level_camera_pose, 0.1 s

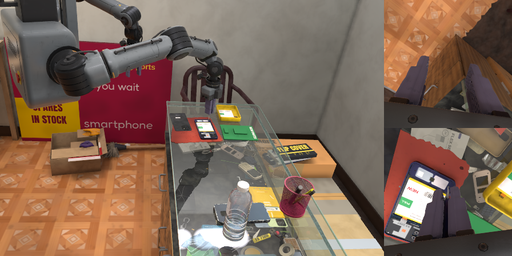R 144 704 1388, 0 100 0, 66 0 75, 9. L -235 662 1649, 0 100 -1, 83 0 56, 50. Base. Camera 1723, 5 50 87, 100 -9 0
R536676597500600500566500575009 L441665662500600499583500556050 B500500500

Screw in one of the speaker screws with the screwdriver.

R536676597500600500588500548000
